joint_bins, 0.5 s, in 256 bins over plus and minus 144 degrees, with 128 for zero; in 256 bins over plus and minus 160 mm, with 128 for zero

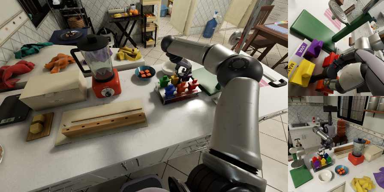R joints 122 38 43 68 -88 -100 126, 541 -362 150, -1 -1 -100, -33 -94 1, 24, tips 13 18 104, 20 55 106, 5 55 105, -8 36 47. Torso joints 806. Base. Head -16 50. Camera 124 -25 564, 61 -18 -77, -28 -96 0

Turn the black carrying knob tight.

128 128 128 128 128 128 128 95 126 114 130 129 140 131 128 137 131 128 128 128 128 128 128 128 128 128
